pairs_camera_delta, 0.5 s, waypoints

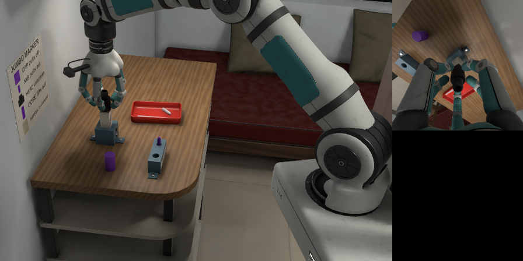R -242 -80 1301, -5 82 57, 16 -55 82, 38, tips 0 -27 146, 26 -8 147, 16 22 146, -16 22 146, -26 -8 147. Camera 813, 5 -82 -57

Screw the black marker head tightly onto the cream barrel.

position x=+0 y=+0 z=+0 rotation rx=+3.0 ry=-48.5 rz=-33.1 grip=-1 index index_x=+0 index_y=+0 index_z=+0 middle middle_x=+0 middle_y=+0 middle_z=+0 ring ring_x=+0 ring_y=+0 ring_z=+0 little little_x=+0 little_y=+0 little_z=+0
